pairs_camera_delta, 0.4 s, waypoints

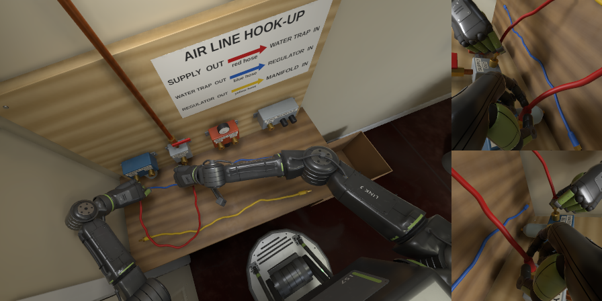R -144 85 782, -11 -23 97, -91 41 -1, 2, tips 17 34 106, 18 58 108, 6 45 63, -10 43 55, -22 42 51. L -329 154 765, -18 -3 98, -94 31 -16, 3, tips 17 -34 107, 19 -59 109, 6 -45 62, -10 -43 56, -22 -42 51. Base. Camera 854, -11 -40 -91

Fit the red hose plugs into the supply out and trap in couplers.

R: position x=-2 y=-6 z=+2 rotation rx=-0.1 ry=-0.1 rz=+0.0 grip=-2 thumb thumb_x=+1 thumb_y=+6 thumb_z=-2 index index_x=+1 index_y=-7 index_z=-4 middle middle_x=+0 middle_y=+0 middle_z=+0 ring ring_x=+0 ring_y=+0 ring_z=+0 little little_x=+0 little_y=+0 little_z=+0 | L: position x=-2 y=-5 z=+2 rotation rx=+0.0 ry=-0.1 rz=+0.0 grip=-3 thumb thumb_x=+2 thumb_y=-9 thumb_z=-4 index index_x=+1 index_y=+10 index_z=-6 middle middle_x=+0 middle_y=+1 middle_z=+0 ring ring_x=+0 ring_y=+0 ring_z=+0 little little_x=+1 little_y=+1 little_z=+1 | base forward=+0 left=+0 turn_left=+0.0
